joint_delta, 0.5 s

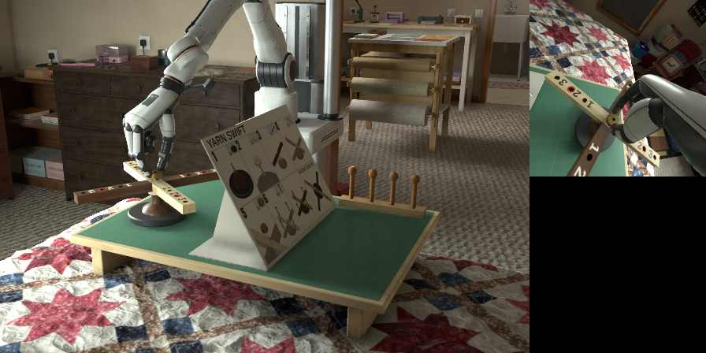R joints -3 32 87 -40 38 40, 779 -2 905, -4 1 -100, 90 -43 -4, 10, tips 15 45 177, 28 88 178, 9 63 99, -14 59 88, -31 57 80. Torso joints 470. Base. Camera 1986 886 1348, -86 -41 -30, -43 90 0

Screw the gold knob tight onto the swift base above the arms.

R500501501499499502510t508493500i494506500m500500500r500500500l500500500
